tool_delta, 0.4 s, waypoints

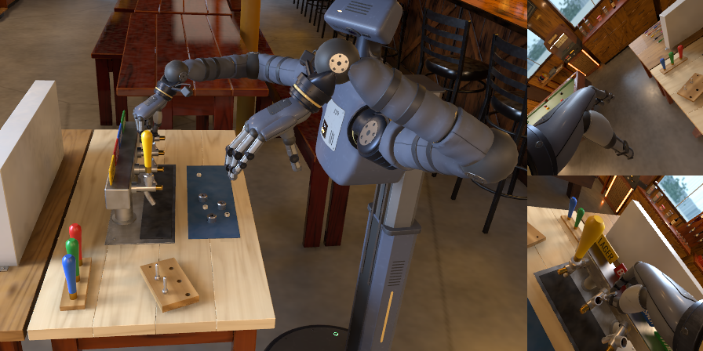R -309 718 1560, 0 100 1, -81 0 -58, 0, tips 15 39 124, 16 57 125, 7 45 63, -10 43 56, -22 42 51. L 29 441 869, 0 100 0, 98 0 21, 96, tips 15 12 123, 21 -106 124, 4 -106 125, -13 -107 122, -28 -104 102. Base. Camera 969, 3 47 88, 100 -6 0

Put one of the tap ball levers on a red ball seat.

R499500524500500500500t502512496i502489496m500500500r500500500l500500500 L500500500 B500500500
